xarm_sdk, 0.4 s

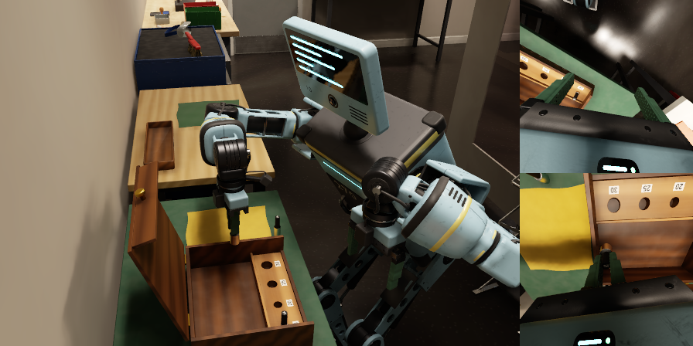R 514 -14 152, 0 0 -100, 17 99 0, 13. L 362 319 212, 0 0 -100, 0 100 0, 110. Base. Camera 932 839 871, -43 -74 -51, -86 50 0
right.set_servo_cartesian([513.8, -13.9, 152.1, -179.9, -0.2, 170.5])
right.set_gripper_position(104)
left.set_servo_cartesian([361.5, 318.9, 211.7, 180.0, 0.0, 180.0])
left.set_gripper_position(850)
base.move(0.0, 0.0, 0.0)

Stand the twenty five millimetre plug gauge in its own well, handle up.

right.set_servo_cartesian([475.6, 86.8, 142.2, -179.9, -0.3, 170.4])
right.set_gripper_position(0)
left.set_servo_cartesian([361.6, 319.0, 211.4, 180.0, 0.0, 180.0])
base.move(0.0, 0.1, 0.0)
